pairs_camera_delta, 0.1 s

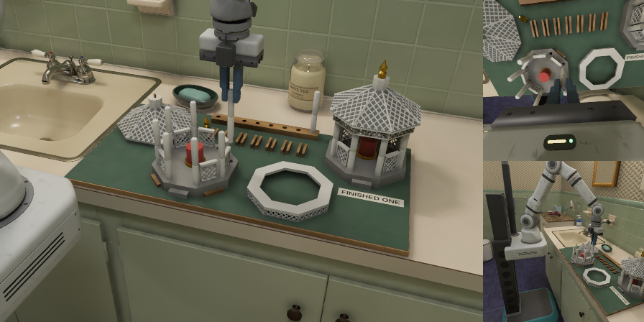R -20 -129 940, -2 83 56, 96 18 -23, 11. Base. Camera 1413, 2 -83 -56

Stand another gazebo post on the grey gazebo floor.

position x=-1 y=+21 z=+14 grip=-11 | base forward=+0 left=+0 turn_left=+0.0
